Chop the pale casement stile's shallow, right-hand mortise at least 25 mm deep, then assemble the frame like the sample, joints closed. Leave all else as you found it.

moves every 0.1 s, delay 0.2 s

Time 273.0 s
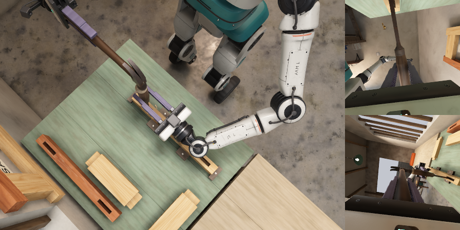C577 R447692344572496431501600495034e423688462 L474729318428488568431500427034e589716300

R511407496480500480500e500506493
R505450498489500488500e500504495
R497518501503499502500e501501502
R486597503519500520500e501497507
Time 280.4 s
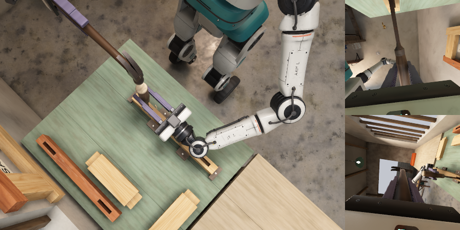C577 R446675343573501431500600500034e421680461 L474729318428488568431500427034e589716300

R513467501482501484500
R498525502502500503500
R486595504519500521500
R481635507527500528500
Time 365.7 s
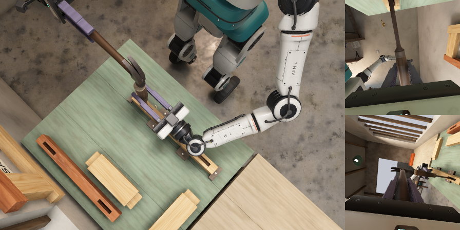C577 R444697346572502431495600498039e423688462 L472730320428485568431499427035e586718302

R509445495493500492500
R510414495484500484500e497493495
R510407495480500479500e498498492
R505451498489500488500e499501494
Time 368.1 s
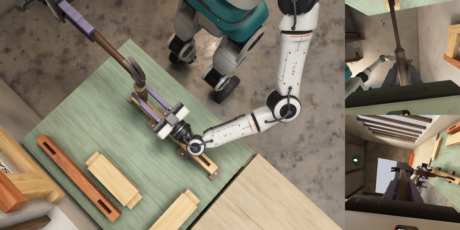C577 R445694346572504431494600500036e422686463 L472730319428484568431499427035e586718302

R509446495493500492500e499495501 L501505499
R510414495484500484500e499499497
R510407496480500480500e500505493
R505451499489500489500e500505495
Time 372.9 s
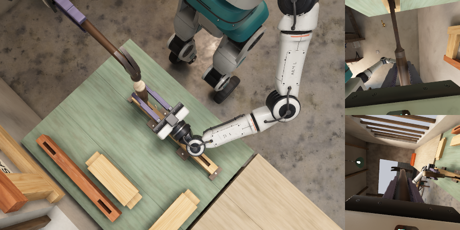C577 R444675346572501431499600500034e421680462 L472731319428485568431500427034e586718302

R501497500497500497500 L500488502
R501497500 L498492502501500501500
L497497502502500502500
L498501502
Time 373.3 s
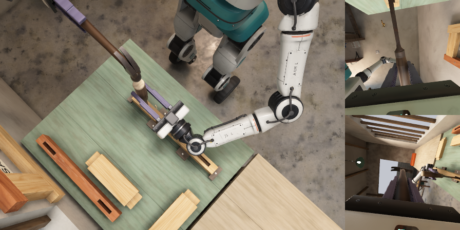C577 R444675345572500431500600500034e421680462 L472727320428485568431499427034e587717301

L499503501
hold
hold
hold
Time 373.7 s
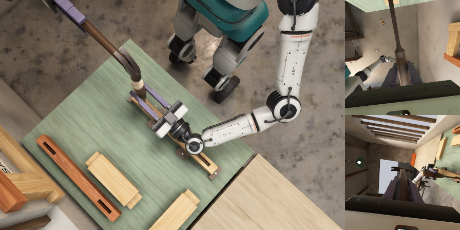C577 R444675345572500431500600500034e421680462 L471727320428483568431500427034e586718302

L500501500
L500503500
L500504501
L501504501
L501505501
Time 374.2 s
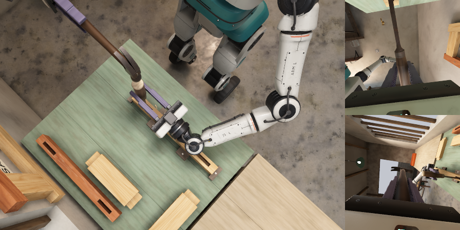C577 R444675345572500431500600500034e421680462 L471728320428483568431500427034e586718302

L500506500
hold
hold
hold
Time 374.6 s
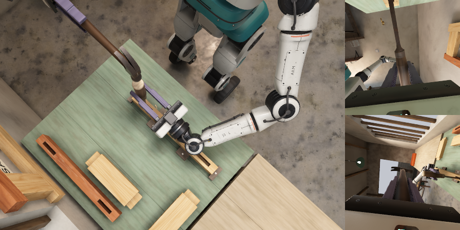C577 R444675345572500431500600500034e421680462 L471729320429482568431499427034e586718302

R511462500483500485500 L501507501
R518435501471500475500 L501506501
R509464504
R497524503502500502500 L500505500
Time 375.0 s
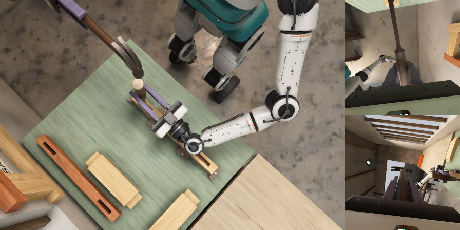C577 R447664345571480432513598484034e422682463 L471729320429482568431499427034e585718302

R486595503520501521500
R481634506527501528500e499492503
R488577505e499495500
R501499501500500498500e500499501
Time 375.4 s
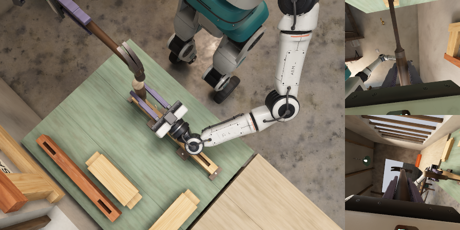C577 R445689347572500431497600498034e423685464 L471729320429482568431499427034e585718302

R507466497497500495500e500495504
R509446496493500491500e499494502
R512414496485500485500e499499498
R512407496481500481500e500505495
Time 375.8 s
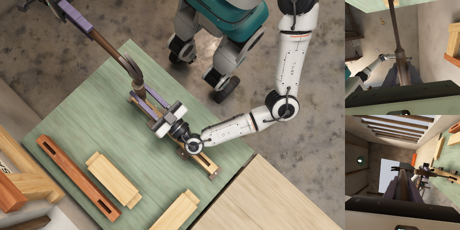C577 R446683347572491431505600491034e423685464 L471729320429482568431499427034e585718302

R505451499489500489500e500504495
R496518501502499503500e500501499
R486597503520500520500e500498503
R480635506527501528500
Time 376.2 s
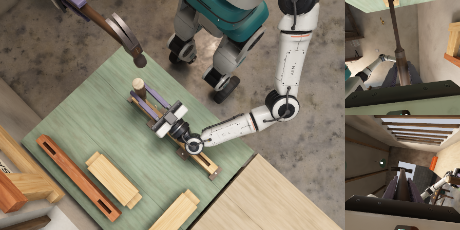C577 R448666346571477433514597481034e422684463 L471729320429482568431499427034e585718302

R489577506514500514500
R501500501501500498500
R501452495502501497500
R498430494502500497500
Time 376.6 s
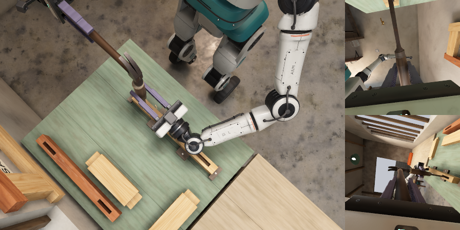C577 R443694348573501431497600497036e423686463 L471729321429482568431499427034e585718302

R499442497499500497500
R500479499
hold
hold
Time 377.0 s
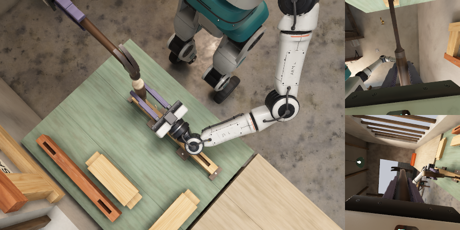C577 R444674346572501431499600501034e422680463 L471729321429482568431499427034e585719302

R513464499481500484500
R521439499470500474500e503522497
R512467501e502513498
R499525501502500502500e501503502
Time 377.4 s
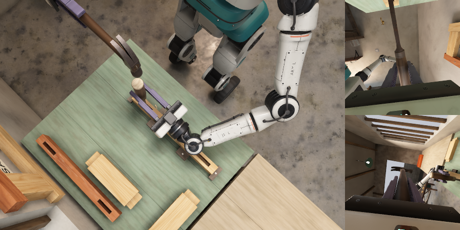C577 R447664346571480432513598484034e422682463 L471729320429482568431499427034e585718302

R486596503520500521500e501496507
R480634507527500529500e500497502 L500506500
R488577506515500514500e500502499
R501500501500500498500e501503502
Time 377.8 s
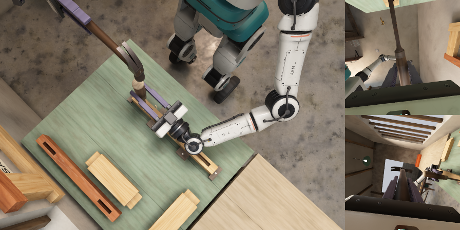C577 R445689347572501431497600498034e422684464 L471729321429482568431499427034e585718302

R508466496497500495500e500495504 L501506499
R510446495493500491500e499494501
R512414496483500484500e500499500
R511407497480500480500e500505495
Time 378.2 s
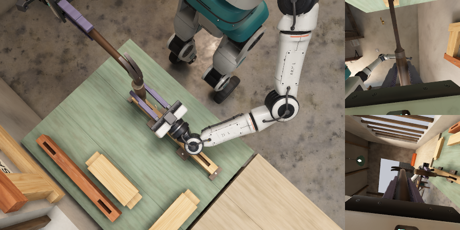C577 R445687347572494431502600494034e423685464 L471729320429482568431499427034e585719302

R505451499489500488500e500505495
R497518501503499503500e500500500
R486597503519500520500e500497504 L500507500
R479635506527501528500e500499502
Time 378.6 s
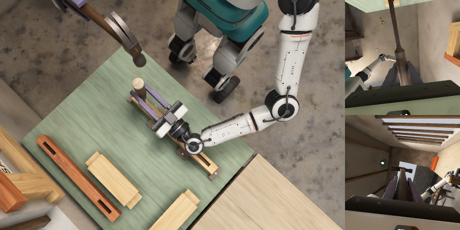C577 R449662346569471434518596478034e423685463 L471729321429481568431499427034e585719302

R488578505515500514500e501504500
R501498500501500498500e501501502 L501506499
R502452496501501497500e498486503
R499429495502500497500e496477500
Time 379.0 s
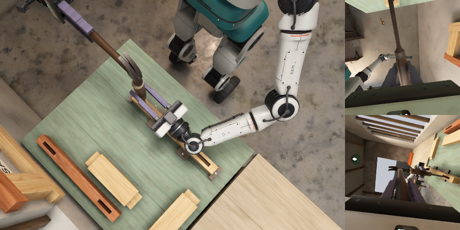C577 R443694348573500431497600497036e423686463 L471729321429482568431499427034e585718302

R499443498499500497500e497484498
R500480499e499495499
R499496499e500500500 L500507500
Re500503499
